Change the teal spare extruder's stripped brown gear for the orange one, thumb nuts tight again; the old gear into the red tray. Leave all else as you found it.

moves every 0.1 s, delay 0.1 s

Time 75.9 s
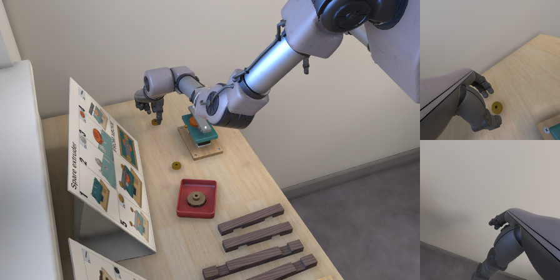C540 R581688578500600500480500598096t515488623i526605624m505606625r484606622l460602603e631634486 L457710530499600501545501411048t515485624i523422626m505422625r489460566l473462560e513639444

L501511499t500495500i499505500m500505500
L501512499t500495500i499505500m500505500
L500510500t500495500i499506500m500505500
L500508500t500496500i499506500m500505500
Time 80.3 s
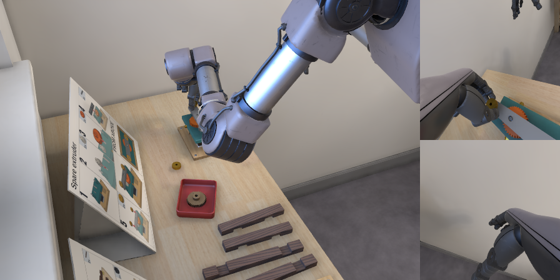C540 R580689578500600500480500598096t515488623i526605624m505606625r484606622l460602603e631634486 L489691521499600501466500406018t515472624i522439626m505439625r488457556l472460551e508640423

L499501498500557499500
L499501499499557499500i499513495m500509496
L499501499499556499500
L499501499499553499500
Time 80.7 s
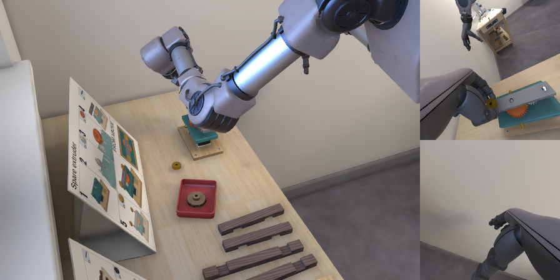C540 R581689578500600500480500598096t515488623i526605624m505606625r484606622l460602603e631634486 L489691520500600501413501451018t515471624i522439626m505439625r488457556l472460551e504635437

L500499499499534499500
L500497500
L500497500
hold
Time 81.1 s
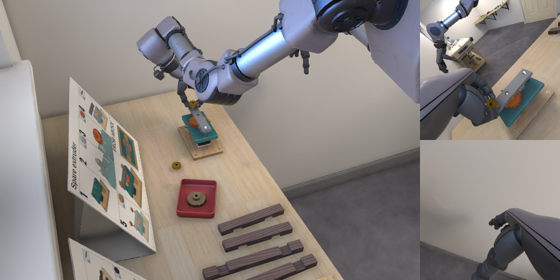C540 R581689578500600500480500598096t515488623i526605624m505606625r484606622l460602603e631634486 L489690520502600500401502488018t515472624i522439626m505438625r488457556l472460551e507631455

hold
L500498500t501489497i499507498m500505498
L500499500t500499500i500500501m500501500
Lt500501500i500499500m500499500
L499499500
L493499499t500500499i500499499m500499499
L487499496t500501500m500499500
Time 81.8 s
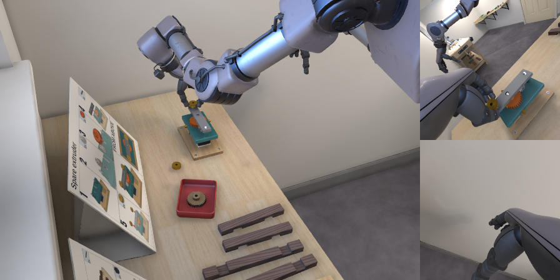C540 R581688578500600500480500598096t515488623i526605624m505606625r484606622l460602603e631634486 L488690520502600500401502488023t515473624i522435626m505435626r488457556l472460551e507630455

L486499484t500504500i500496499m500496499
L491500474500499501500t500504500i500496498m500497498r500502505l500501504
L512501482499494501500t500502500r500501505l501503505
L533501503500490500500i500498500m500507497r500501505l501502506
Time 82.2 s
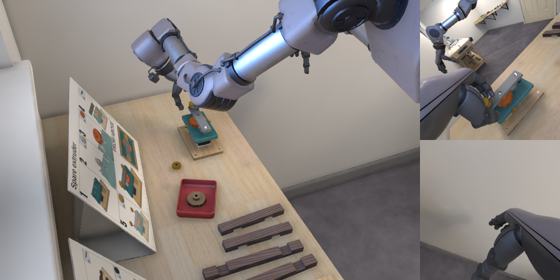C540 R580689578500600500480500598096t515488623i526605624m505606625r484606622l460602603e631634486 L487690513501600500401501485033t515477624i523429625m505428625r488458559l473461554e504632446

L527501521500492499500t500499500i500501501m500503500r500501505l500501504
L502501524m500501501r500501505l500500503
L492499528r500501504l500500502
L495498530502500500500t493499500
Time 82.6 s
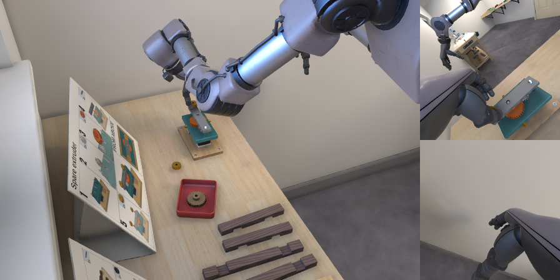C540 R580689578500600500480500598096t515488623i526605624m505606625r484606622l460602603e631634486 L492690520501600499403501478034t521479625i523430626m505430625r489459565l473462558e508634449

L483499520501495500500t492494499
L465500500500490500500t497493499
L474500481500492501500t500498500
L499500472t502500500
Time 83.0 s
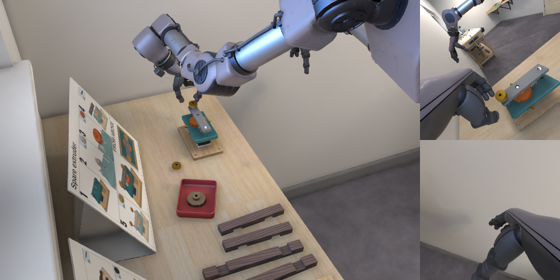C540 R581688579500600500480500598096t515488623i526605624m505606625r484606622l460602603e631634486 L483690525502600500405501469031t513476624i523430626m505430625r489460566l473462559e506628459

L513502464
L509503460499500500500i499507499
L518501484499495500500
L532501511500490500500m500509498
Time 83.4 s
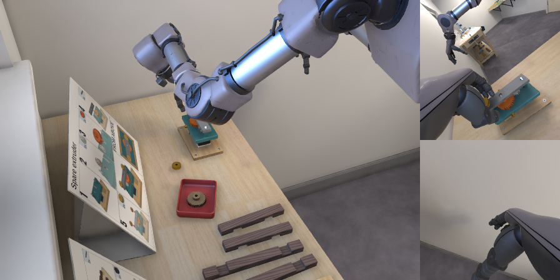C540 R580689578500600500480500598096t515488623i526605624m505606625r484606622l460602603e631634486 L488690513500600500406500465032t515476624i522431626m505428626r489460566l473462559e502634438

L522501525500492499500i500499500m500503499
L497501524i500499500
L486499525m500499500
L489498528501499500500t493500500
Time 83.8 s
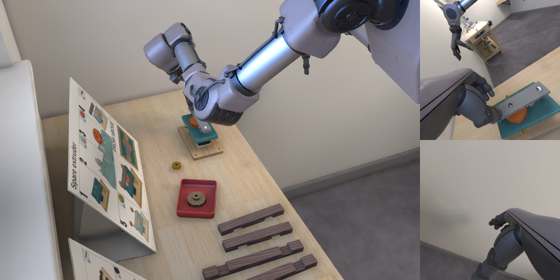C540 R580689578500600500480500598096t515488623i526605624m505606625r484606622l460602603e631634486 L491691522501600499409501458036t521482625i523430626m505431625r489460566l473462559e507634446

L479498515501495500500t492494499
L466499493501491500500t496493499
L479500477500492501500t500498500
L505501473t502500500
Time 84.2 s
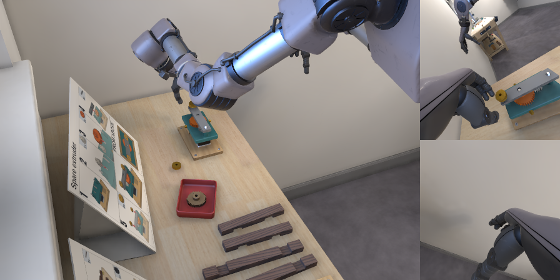C540 R580688578500600500480500598096t515488623i526605624m505606625r484606622l460602603e631634486 L482690523501600501414501449032t513476624i523428626m505430625r489460566l473462559e502631447

L520502467
L517503463499500500500i499507499
L522502488499495500500i499506499
L529501518500490499500i500501499m500509498
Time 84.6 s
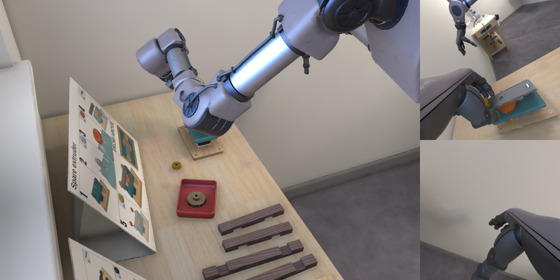C540 R581689578500600500480500598096t515488623i526605624m505606625r484606622l460602603e631634486 L489690513500600500415500448033t515476624i523430625m505426626r489460566l473462559e501634433

L516500530i500499500m500503500
L493499524500497500500m500501500
L482499521m500499500
L482499525501499501500m500499500
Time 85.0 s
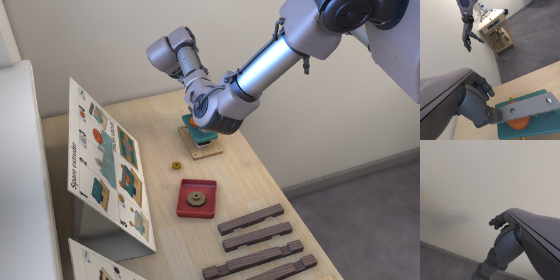C540 R580689578500600500480500598096t515488623i526605624m505606625r484606622l460602603e631634486 L491691522501600499420500440037t522482625i523430625m505431625r489460566l473462559e506636440

L475498511502495500500
L468499487501491500500t495491499
L484501471500493501500t499498500
L512500475500497500500
